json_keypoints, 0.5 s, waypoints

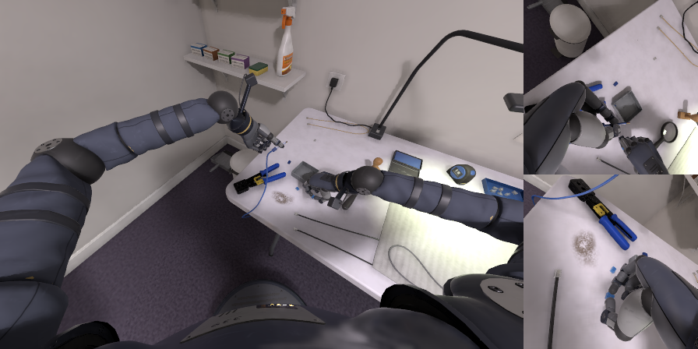R 437 -228 765, -1 0 -100, 81 58 -1, 0, tips 18 36 106, 19 56 108, 6 44 64, -10 42 57, -22 41 52. L 542 -105 936, -27 -83 -49, -72 -17 68, 0, tips 15 -39 124, 17 -52 126, 6 -45 63, -10 -43 56, -22 -42 51. Base. Head -6 52. Camera 125 -8 1319, 62 -6 -78, -10 -100 0
{"right": {"points": [438.0, -227.6, 885.3, 428.8, -233.4, 765.4, 445.1, -221.8, 765.2], "thumb": [17.6, 35.6, 105.6], "index": [18.8, 56.5, 107.6], "middle": [6.4, 44.4, 64.0], "ring": [-10.4, 42.3, 57.1], "little": [-21.9, 41.4, 52.2]}, "left": {"points": [574.3, -5.9, 995.1, 534.7, -107.0, 943.1, 549.0, -103.6, 929.5], "thumb": [15.1, -39.3, 124.1], "index": [16.7, -51.8, 125.6], "middle": [6.4, -45.2, 63.1], "ring": [-10.5, -42.8, 56.0], "little": [-22.1, -42.3, 50.7]}, "base": [0.0, 0.0, 0.000], "head": [-0.099, 0.901]}

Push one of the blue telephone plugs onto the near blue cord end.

{"right": {"points": [440.0, -227.2, 1008.1, 492.6, -229.2, 899.8, 507.9, -219.2, 909.0], "thumb": [18.1, 38.6, 104.3], "index": [19.7, 53.8, 106.4], "middle": [6.4, 44.5, 64.0], "ring": [-10.6, 42.6, 57.0], "little": [-21.5, 41.4, 52.2]}, "left": {"points": [574.2, -5.8, 995.2, 534.6, -106.9, 943.2, 548.9, -103.5, 929.7], "thumb": [17.2, -48.1, 121.1], "index": [17.7, -42.3, 121.9], "middle": [6.3, -45.2, 63.0], "ring": [-10.2, -43.0, 56.3], "little": [-21.7, -42.3, 50.6]}, "base": [0.1, 0.0, 0.000]}
